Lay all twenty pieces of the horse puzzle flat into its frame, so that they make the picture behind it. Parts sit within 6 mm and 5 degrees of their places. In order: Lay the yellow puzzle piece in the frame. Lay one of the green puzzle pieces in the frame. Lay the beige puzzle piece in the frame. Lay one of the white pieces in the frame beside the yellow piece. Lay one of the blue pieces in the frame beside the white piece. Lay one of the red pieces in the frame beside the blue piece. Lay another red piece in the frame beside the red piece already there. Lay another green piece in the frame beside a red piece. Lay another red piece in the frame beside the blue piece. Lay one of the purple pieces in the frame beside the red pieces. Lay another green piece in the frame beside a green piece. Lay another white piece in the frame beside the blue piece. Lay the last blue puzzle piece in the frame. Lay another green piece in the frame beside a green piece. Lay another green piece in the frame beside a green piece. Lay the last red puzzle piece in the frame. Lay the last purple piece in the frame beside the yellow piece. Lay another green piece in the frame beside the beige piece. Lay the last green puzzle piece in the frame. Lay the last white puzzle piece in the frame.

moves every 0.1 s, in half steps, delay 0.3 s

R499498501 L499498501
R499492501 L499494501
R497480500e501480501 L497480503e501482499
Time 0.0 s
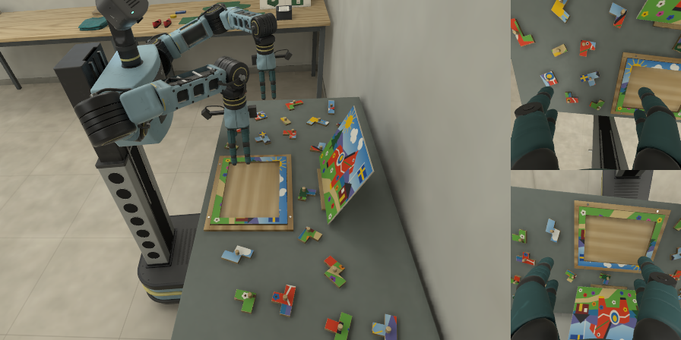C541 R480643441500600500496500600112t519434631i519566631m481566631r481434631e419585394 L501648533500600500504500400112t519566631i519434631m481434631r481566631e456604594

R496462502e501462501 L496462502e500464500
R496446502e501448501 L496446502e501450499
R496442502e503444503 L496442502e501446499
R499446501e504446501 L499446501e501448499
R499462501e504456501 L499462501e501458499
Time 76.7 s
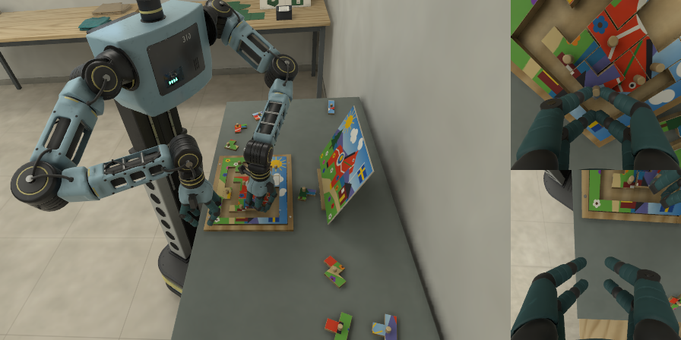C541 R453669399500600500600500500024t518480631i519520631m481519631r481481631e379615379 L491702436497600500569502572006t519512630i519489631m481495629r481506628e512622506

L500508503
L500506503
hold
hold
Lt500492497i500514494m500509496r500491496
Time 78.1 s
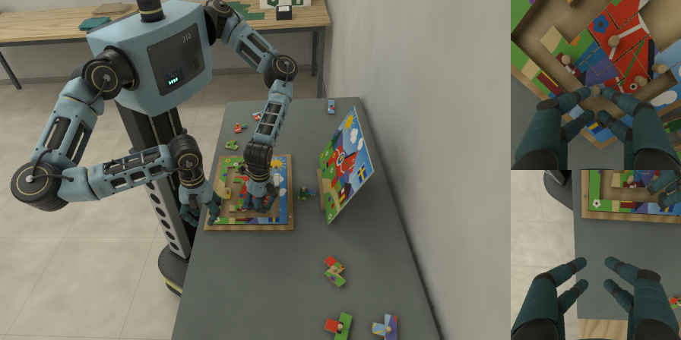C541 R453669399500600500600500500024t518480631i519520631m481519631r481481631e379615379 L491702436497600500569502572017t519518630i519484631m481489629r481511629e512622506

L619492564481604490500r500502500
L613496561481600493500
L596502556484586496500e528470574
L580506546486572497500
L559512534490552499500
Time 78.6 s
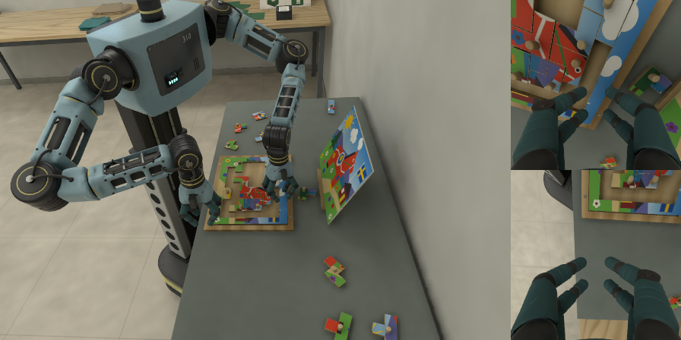C541 R453669399500600500600500500024t518480631i519520631m481519631r481481631e379615379 L509697444501600490597502525024t519520631i519480631m481481631r481519631e523614520

L539516523493534499500
L520514514496518499500
hold
hold
hold
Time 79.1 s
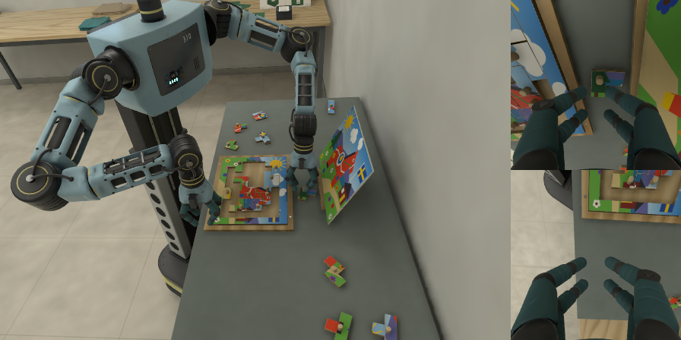C541 R453669399500600500600500500024t518480631i519520631m481519631r481481631e379615379 L525698453495598482597500476024t519520631i519480631m481480631r481520631e527611532

hold
hold
hold
L497500500
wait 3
L497504500
L496512499
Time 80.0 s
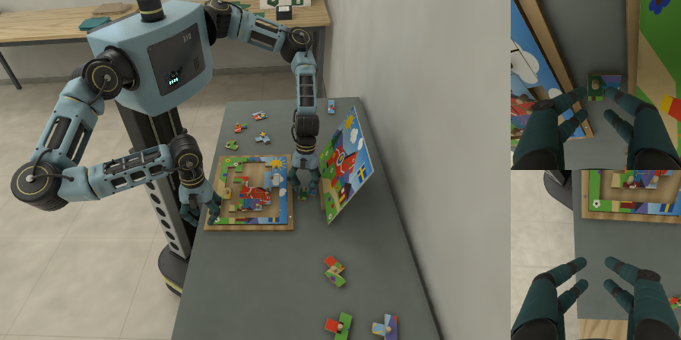C541 R453669399500600500600500500024t518480631i519520631m481519631r481481631e379615379 L526700453495598481596500473024t519520631i519480631m481480631r481520631e527611533

L496518499
L497522500
L499518501
L500512503
L500506503
hold
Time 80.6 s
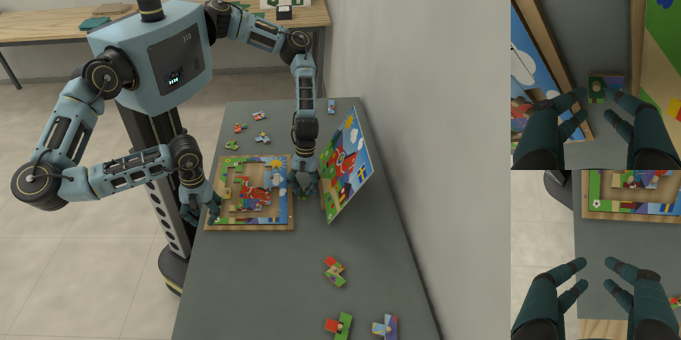C541 R453669399500600500600500500024t518480631i519520631m481519631r481481631e379615379 L526703453495598481596500473024t519520631i519480631m481480631r481520631e526613531

hold
hold
L497500503t500494500i500505500m500505500r500495500
hold
Lt500494500i500505500
Lt500494500i500505500m500505500r500495500
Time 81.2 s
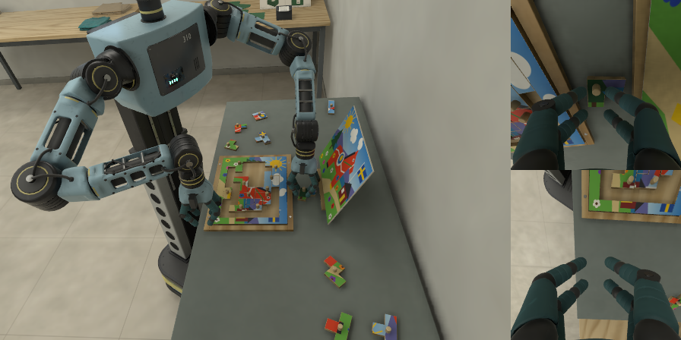C541 R453669399500600500600500500024t518480631i519520631m481519631r481481631e379615379 L526704453495598481596500473023t519520631i519480631m481481631r481520631e526613531

Li500505500m500505500r500495500
Li500505500m500505500
Lt500497498i500504498m500503499r500497499
Lt500492496i500511495m500508496r500492496
Lt500489494i500516492m500513493r500487493
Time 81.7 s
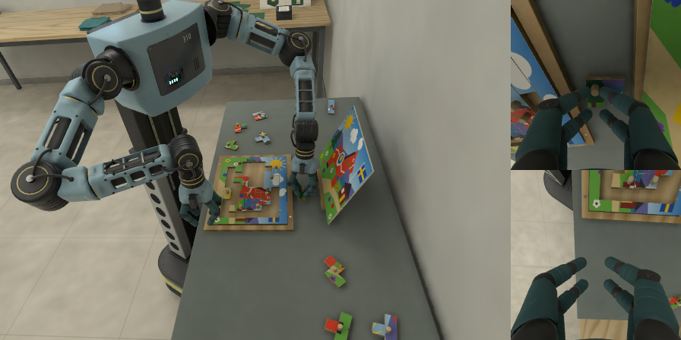C541 R453669399500600500600500500024t518480631i519520631m481519631r481481631e379615379 L526704453495598481596500473009t519512632i519486632m481488631r481512631e526613531

Lt500489495i500517492m500512494r500487494
L499492501i500518492m500510495
L499478501
L492458509500508500500
L476442522500520500500
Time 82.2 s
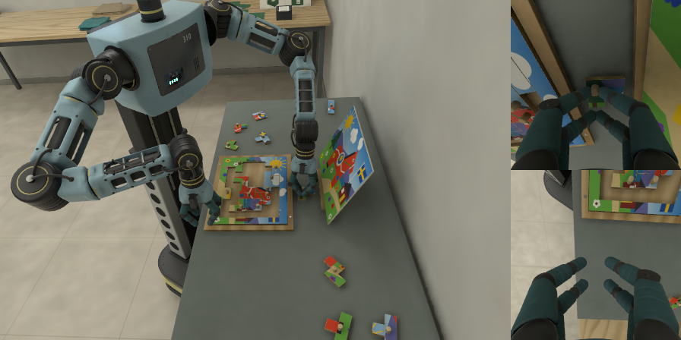C541 R453669399500600500600500500024t518480631i519520631m481519631r481481631e379615379 L526704453495598481596500473006t519510630i519487631m481494628r481506628e526613531

L450442544500540500500
L418456571500566500500
L392474593501586501500e507472559
L378488607501598501500e503478558
L374496612501602501500e500482552
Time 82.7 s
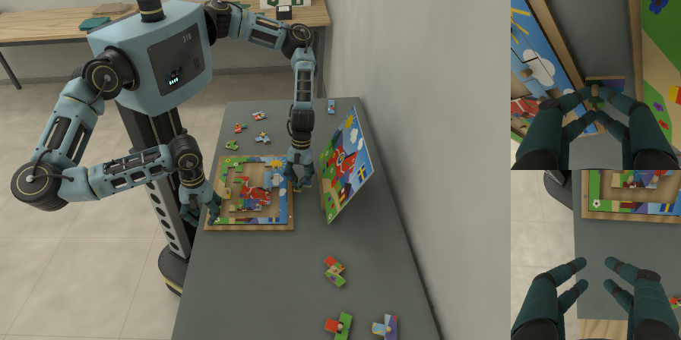C541 R453669399500600500600500500024t518480631i519520631m481519631r481481631e379615379 L519694459492598482589499454006t519510630i519488631m481494628r481506628e528608538

L374500614501604501500e497490544
L382500609501600501500e497492535
L392504601501592501500e498496526
L408510587501578501500
L429520568501562501500
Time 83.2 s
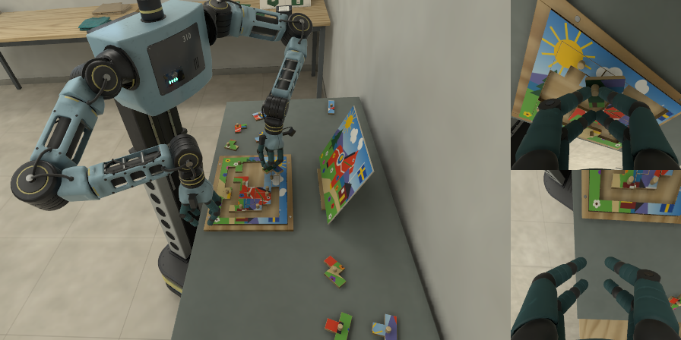C541 R453669399500600500600500500024t518480631i519520631m481519631r481481631e379615379 L496693479483598491543499410006t519510630i519488631m481494628r481506628e528605548

L452528548501542501500
L474532527
L489526512501510501500
L496516504
hold
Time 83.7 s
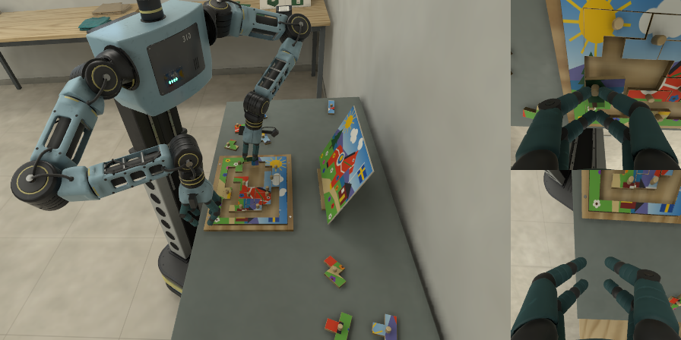C541 R453669399500600500600500500024t518480631i519520631m481519631r481481631e379615379 L480696495481598500496500400006t519510630i519488631m481494628r481506628e527606551

hold
hold
L500500500504506501500
L500502500507514501500
L501504499
L500504500504508501500
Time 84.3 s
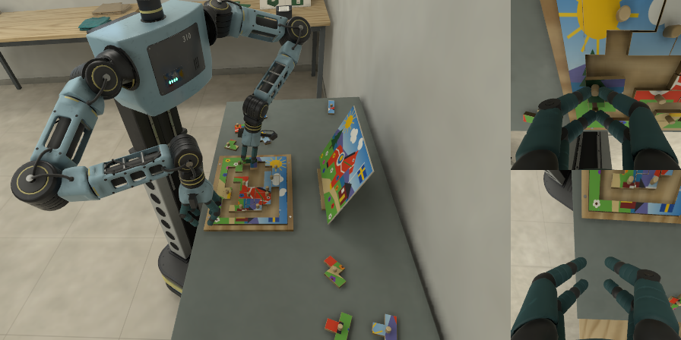C541 R453669399500600500600500500024t518480631i519520631m481519631r481481631e379615379 L479699495480598501494500400006t519510630i519488631m481494628r481506628e527608550

L499504501
L499506501
L499508501t500490496i500519491
L499510501
L500512503
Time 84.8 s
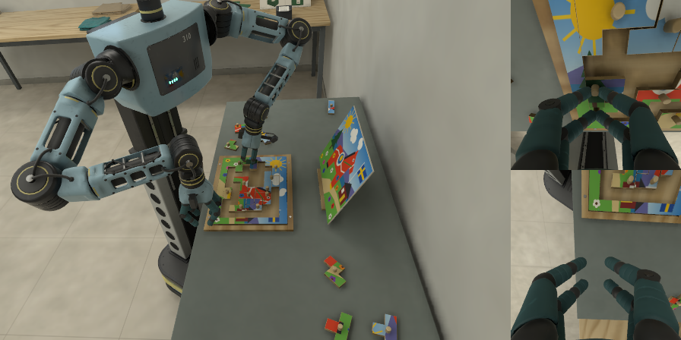C541 R453669399500600500600500500024t518480631i519520631m481519631r481481631e379615379 L479700495479598506487504401006t519510630i519488631m481494628r481506628e527608547

L499512504
L499510504
L497508503
L497506503
hold
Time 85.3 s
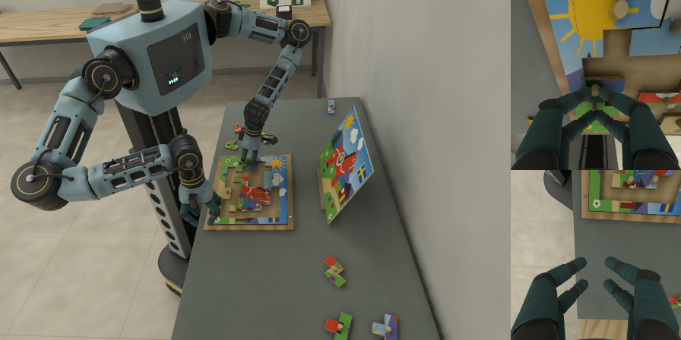C541 R453669399500600500600500500024t518480631i519520631m481519631r481481631e379615379 L479703495479598507487504401006t519510630i519488631m481494628r481506628e527609546

hold
L499502501t500493498i500514494m500507497r500493497
Lt500498499i500505498m500502499r500498499
L499500501t500501500i500499500m500499500r500501500
L497498503t500503500i500497500m500497500r500503500
L497486503t500505500i500495500m500495500r500505500
L502472507500502500500t500509500i500493500m500491501r500509501
L511462529499518499500t500507500i500495500m500491502r500509502
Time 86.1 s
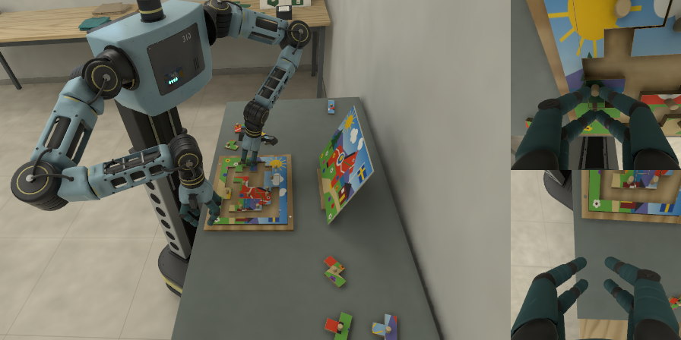C541 R453669399500600500600500500024t518480631i519520631m481519631r481481631e379615379 L479703495480598506487504401008t519511630i519487631m481493629r481507629e527610546

L524464562498538496500m500492502r500508502
L536476601497562494500e481470604
L544488631496578493500t500500501m500497501r500503501e456474641
L546496652494588492500e427474666
L543500663493594490500e406456668
